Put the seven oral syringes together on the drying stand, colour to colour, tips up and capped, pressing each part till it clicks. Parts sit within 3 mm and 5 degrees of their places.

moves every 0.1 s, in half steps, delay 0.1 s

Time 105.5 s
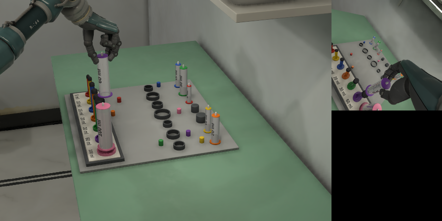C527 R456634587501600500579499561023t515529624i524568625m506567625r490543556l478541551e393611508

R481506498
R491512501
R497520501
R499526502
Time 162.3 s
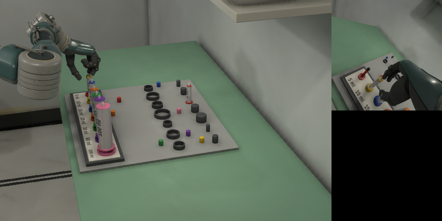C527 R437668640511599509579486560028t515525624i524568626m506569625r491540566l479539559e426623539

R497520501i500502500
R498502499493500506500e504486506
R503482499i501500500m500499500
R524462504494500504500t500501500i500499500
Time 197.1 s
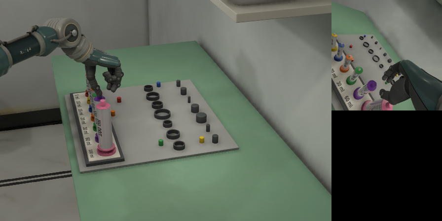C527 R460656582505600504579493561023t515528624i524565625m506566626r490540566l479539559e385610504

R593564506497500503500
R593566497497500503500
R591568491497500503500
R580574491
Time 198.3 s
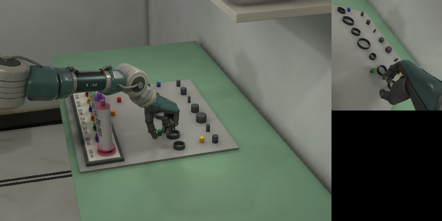C527 R494688581500600500579500561023t515528624i524566625m506566626r490540566l479539559e410619520

R496498514501486498500
R496498524500474500500
R495500537500464500500
R495500546500460500500
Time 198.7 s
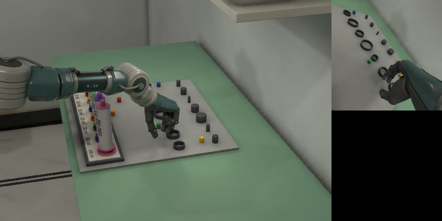C527 R494688583501600500574499567023t515528624i524566625m506566626r490540566l479539559e411619521

R494500550500460500500
R495496548500464500500
R495498537500472500500
R495498526501484498500
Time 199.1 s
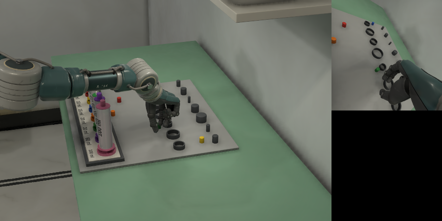C527 R493688592500600500553500585023t515528624i524566625m506566626r490540566l479539559e416623526

R496500514501492498500
hold
hold
hold
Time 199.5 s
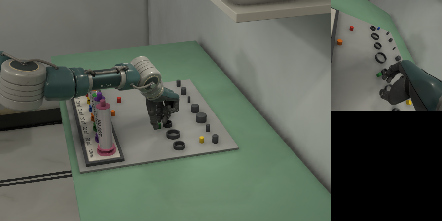C527 R493688595501600501546499589023t515528624i524566625m506566626r490540566l479539559e417624528

R498498504500512500500
R498498504498522499500e498484495
R497498503500528500500
R497498503500528500500
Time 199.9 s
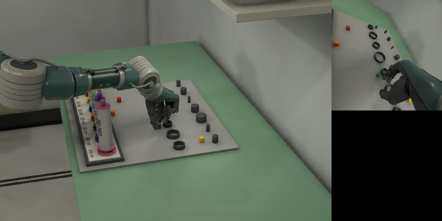C527 R493688596501600500552499585023t515528624i524566625m506566626r490540566l479539559e417623527

R497500503500530500500
R498498506500532500500
R498498506500532500500
R498498506500534500500e504482502
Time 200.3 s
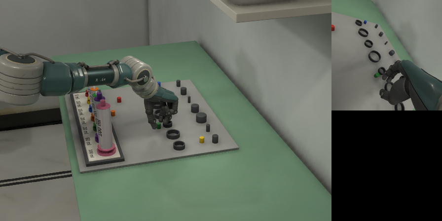C527 R493688596501600501569499572023t515528624i524566625m506566626r490540566l479539559e416619526

R498498506498534499500
R497500507499536502500
R497500507499536502500
R499500506500538500500
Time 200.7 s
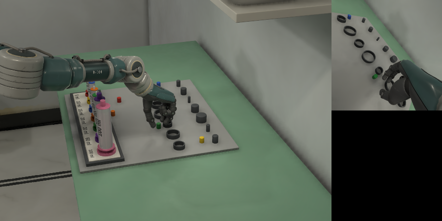C527 R493688597501600500584500554023t515528624i524566625m506566626r490540566l479539559e417617526

R497498507500538500500
R497498507500540500500
R497498507500540500500
R499498506500540500500
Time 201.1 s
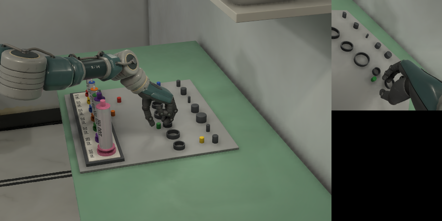C527 R493688598500600500596500530023t515528624i524566625m506566626r490540566l479539559e418618528

R499500506500540500500
R499500508498540499500e519502526
R498500510498540499500
R499498508500540500500
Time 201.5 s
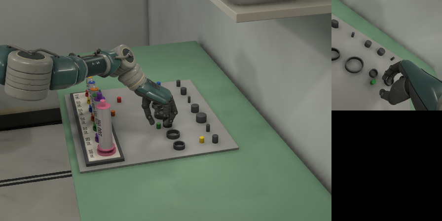C527 R493688599500600500600500502023t515528624i524566625m506566626r490540566l479539559e421620532

R497500507500540500500
R499498508500540500500
R499498508498540499500
R497500507499540502500e520506535
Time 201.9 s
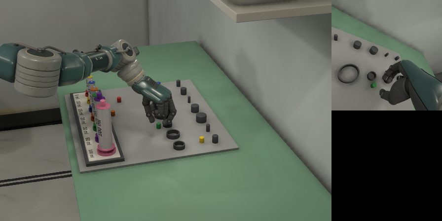C527 R493688600500600500596500473023t515528624i524566625m506566626r490540566l479539559e425621538

R497498507500540500500e520500535
R499498508500538500500
R499498508498538499500
R497500507497538501500
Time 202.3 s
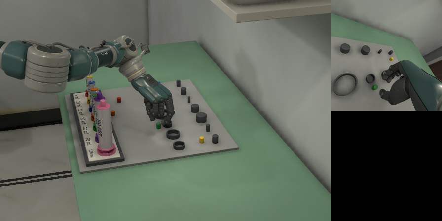C527 R493688601500600500585500447023t515528624i524566625m506566626r490540566l479539559e429622544

R497500507500538500500
R499500506500536500500
R499498506500536500500
R498498506500534500500
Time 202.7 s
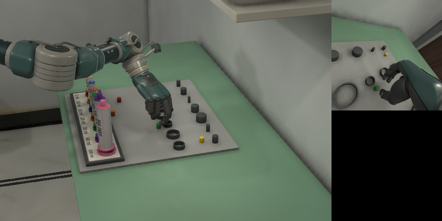C527 R493688602500600500568500427023t515528624i524566625m506566626r490540566l479539559e432624552

R498500506500534500500
R498500506500532500500e513502536
R499498506497532501500
R498498506498530499500
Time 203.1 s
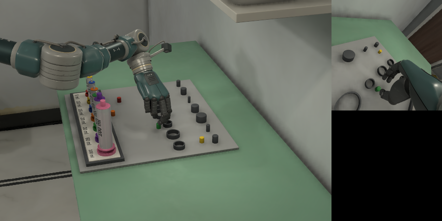C527 R493688603500600500549500413023t515528624i524566625m506566626r490540566l479539559e434626558

R498498506500530500500
R498500504500528500500
R498498504500522500500
R498500506500516500500
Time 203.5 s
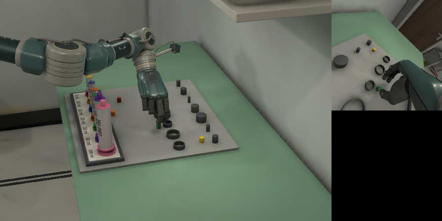C527 R493688604500600500529500404023t515528624i524566625m506566626r490540566l479539559e435627564

hold
hold
R497498503
R498498504
R498498504
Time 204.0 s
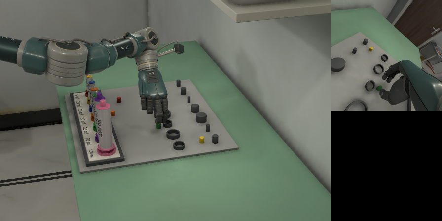C527 R493688604500600500522500402023t515528624i524566625m506566626r490540566l479539559e436628566

R498498504
hold
hold
R498506506
R497514507
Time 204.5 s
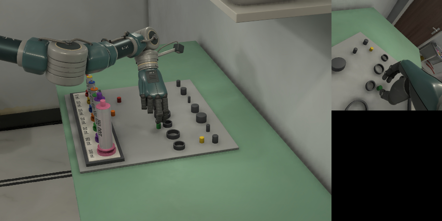C527 R493688605500600500522500402023t515528624i524566625m506566626r490540566l479539559e436628566

R497522507
R498524506
R497522503
R497516501
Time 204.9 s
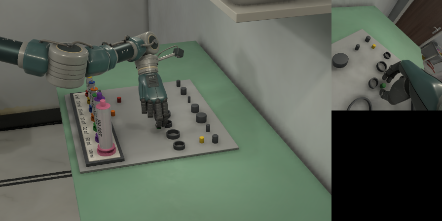C527 R493692606500600500522500402023t515528624i524566625m506566626r490540566l479539559e436630568

R497508501
hold
hold
Rt500503500i500497500m500497500
Rt500505500i500495500m500494500
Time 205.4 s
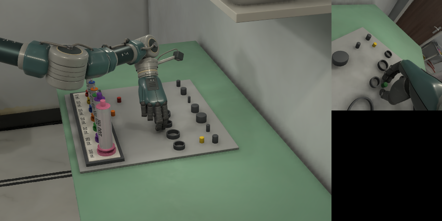C527 R493694606500600500522500402023t515528624i524566625m506566626r490540566l479539559e435631568

Rt500505500i500495500
Rt500505500i500495500m500494500
Rt500505500i500495500m500494500
Rt500504500i500495500m500494500
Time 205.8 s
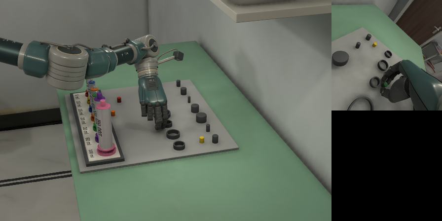C527 R493694606500600500522500402012t515533624i524560626m506560626r490540566l479539559e435631568

Rt500500499i500494500m500499500
Ri500494500m500500499
Rt500505499i499499499m500496498
Rt501510498i499499499m499494498r500500499l500500499
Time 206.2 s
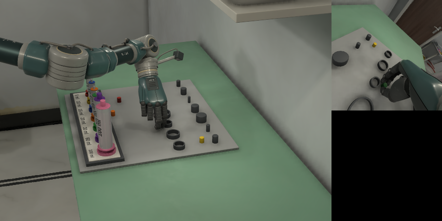C527 R493694606500600500522500402008t515533624i524555626m507557626r490540566l479539559e435631568

Rt501512497i499499498r500500497l501500497
Ri499497498
Rt501509497i499496498m500494497r500500497l501501497
Rt500508498r500500497l500500498
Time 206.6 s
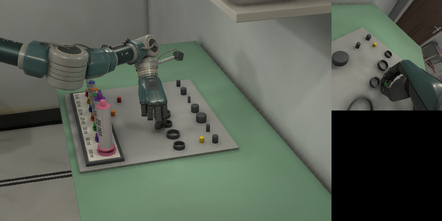C527 R493694606500600500522500402005t515536624i524556625m506557626r490540563l479539557e435631568

Rl500500498
Rr500500497l500500498
R497496501500490500500
R497492501500480500500t500510497m500495498r500501497l500501498
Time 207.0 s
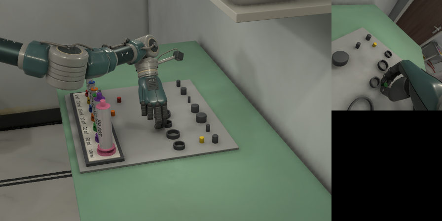C527 R493694606500600500522500402006t515535625i524556625m506556626r491540560l479540554e435631568

R497488501500472500500
R495484502500470500500r499501498l500501498e498484475
R493482501500470500500r499501499e497482472
R489480500500468500500t499510497l500501499e497478471
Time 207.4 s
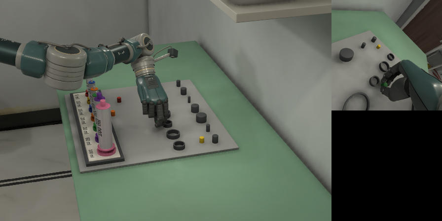C527 R492692606499600500539500408005t515535625i524556625m506556626r490541557l479541552e435629563

R485480500500466500500r500502499
R482478501500466500500
R478478499500466500500
R476478500500464500500
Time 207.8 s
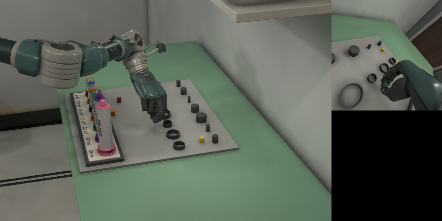C527 R490688605500600499559500419005t515536625i524555625m506556626r490543556l478542551e434625556

R472476499500462500500t500511497i499496499m499494497
R471474501500462500500
R471476501500462500500m500493497
R471478501500460500500t500511496i499495498e480480456
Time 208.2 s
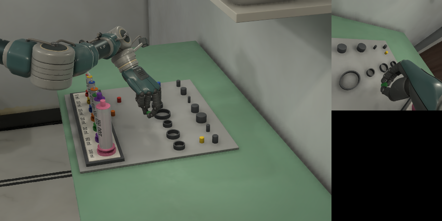C527 R485684605500600499578500437005t515536625i524556625m506556626r490543556l478542551e430622547

R472478499500460500500e478478456
R472476499500460500500t500512496e477478457
R470478500500460500500
R470476500500460500500
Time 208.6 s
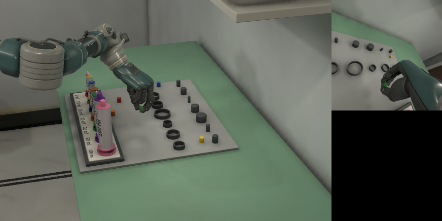C527 R480679605500600499592500462005t515536624i524555625m507556626r490543556l478542551e426617538

R471476501500460500500
R471476501502462501500
R471478501502462501500
R470478498500462500500e468482462
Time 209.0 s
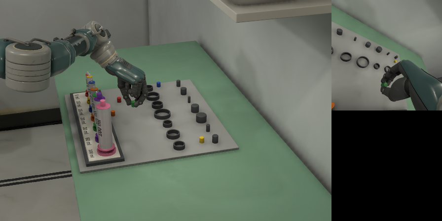C527 R474675605500600499599500489005t515536624i524555625m507556626r490543556l478542551e420615530

R472478499500462500500
R471478501500462500500
R471478501500464500500
R470476500500464500500
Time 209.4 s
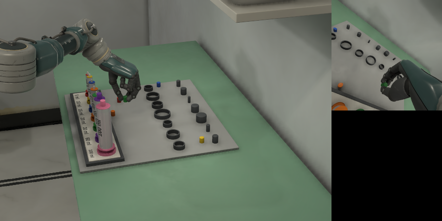C527 R469670604500600500599500516005t515536624i524555625m507556626r490543556l478542551e414612523

R471476501500466500500
R471478501500466500500
R474480500500468500500
R474480500500470500500
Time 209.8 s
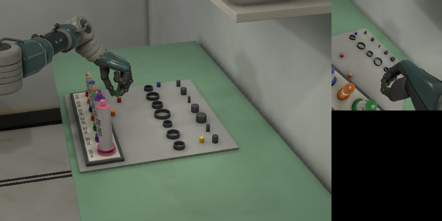C527 R463666604501600500592500540005t515536624i524555625m507556626r490543556l478542551e408610518

R476482500500472500500
R478484499500474500500
R482486501502482501500
R484486502
